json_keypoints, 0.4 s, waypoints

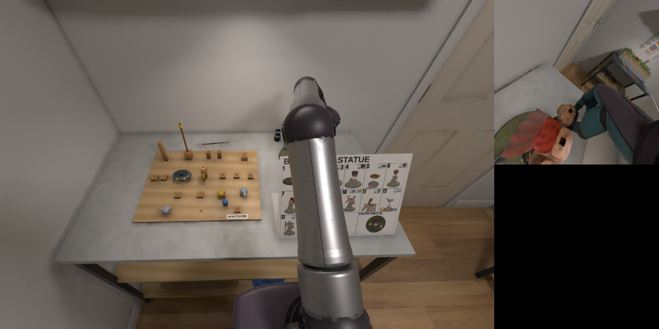R 709 -179 182, 2 -3 -100, 10 -99 3, 8, tips 16 30 124, 16 62 125, 7 45 63, -10 43 56, -22 42 51. Base. Camera 21 151 759, 66 -2 -75, -3 -100 0
{"arm": {"points": [706.4, -174.8, 301.9, 707.3, -164.7, 181.5, 710.1, -192.5, 182.4], "thumb": [15.9, 30.3, 123.8], "index": [15.9, 62.0, 125.4], "middle": [6.5, 44.6, 63.2], "ring": [-10.3, 42.6, 56.3], "little": [-22.0, 42.0, 51.2]}, "base": [0.0, 0.0, 0.000]}

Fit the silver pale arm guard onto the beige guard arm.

{"arm": {"points": [701.9, -174.9, 312.7, 703.1, -168.5, 192.4, 705.1, -188.4, 193.0], "thumb": [18.5, 47.7, 119.0], "index": [18.1, 44.2, 118.9], "middle": [6.5, 44.7, 63.2], "ring": [-10.6, 42.1, 55.7], "little": [-21.6, 42.0, 51.3]}}
